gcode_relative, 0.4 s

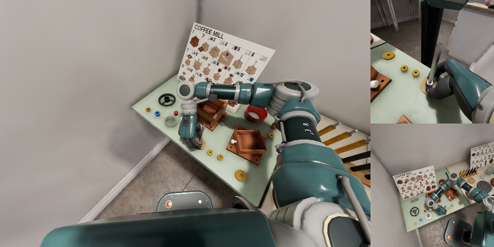R 342 -80 24, -23 -40 -89, -87 49 0, 16, tips 15 28 124, 24 60 125, 6 59 125, -10 41 58, -21 41 53. Base. Camera 123 -7 517, 54 -4 -84, -7 -100 0

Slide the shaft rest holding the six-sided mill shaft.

G91 G1 X4.3 Y-12.0 Z1.1 A0.0 B0.0 C0.0 S1.4
M100 (ring) -0.9 0.9 -1.2
